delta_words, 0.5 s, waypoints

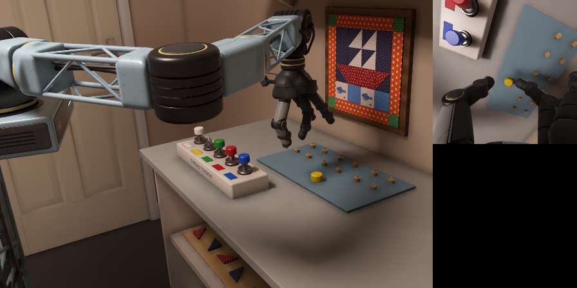R 171 410 1131, 0 100 0, 70 0 71, 43, tips 0 -34 176, 30 125 157, 0 32 178, -30 125 157. Base. Camera 541, -3 35 94, 100 8 0

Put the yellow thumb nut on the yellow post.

R right 52 down 37 near 29 ccw 21 open 1t500499500i500500500m500501500r500500500 B500500500
